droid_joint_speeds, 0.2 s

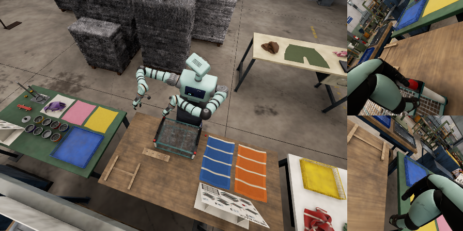R joints -3 96 27 123 102 -102 97, 407 -441 1089, 1 0 -100, 85 -53 1, 21, tips 13 16 105, 13 63 105, 5 37 62. L joints 104 8 -79 101 82 -93 114, 340 -199 992, 1 -1 -100, -83 56 -1, 15, tips 13 -19 104, 13 -58 105, 6 -36 62. Torso joints 250. Base. Camera 1002 70 2125, -51 -15 -85, -32 95 2

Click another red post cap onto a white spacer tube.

[-0.01, -0.01, 0.03, 0.03, 0.01, -0.03, 0.03, 0.74, 0.000, 0.000, 0.000, 0.000, 0.000, 0.000, 0.000, 0.000, 0.000, 0.06, 0.02, 0.06, -0.02, 0.07, -0.02, -0.04, 0.73, 0.000, 0.000, 0.000, 0.000, 0.000, 0.000, 0.000, 0.000, 0.000, 0.001, 0.000, 0.000, 0.00]
